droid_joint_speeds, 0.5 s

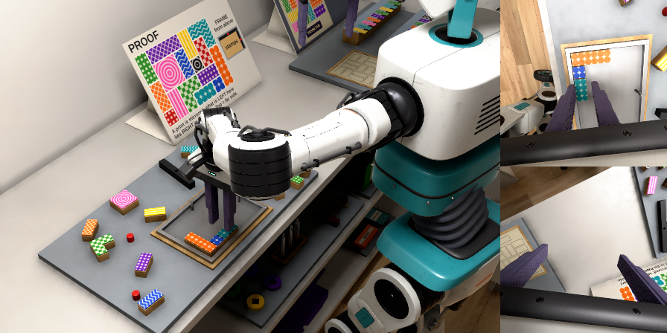R joints 104 20 -84 80 101 -103 76, 498 -83 263, 1 1 -100, 26 97 1, 128. L joints 40 111 -59 132 91 -67 -45, 256 434 81, 1 0 -100, 94 33 1, 29. Torso joints 371. Base. Camera -518 945 992, 61 -47 -63, -61 -79 0

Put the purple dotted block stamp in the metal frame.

[0.00, 0.00, 0.00, 0.00, 0.00, 0.00, 0.00, 0.00, 0.01, 0.03, -0.02, -0.64, 0.28, -0.05, -0.33, 0.73, 0.000, 0.000, 0.000, 0.000]
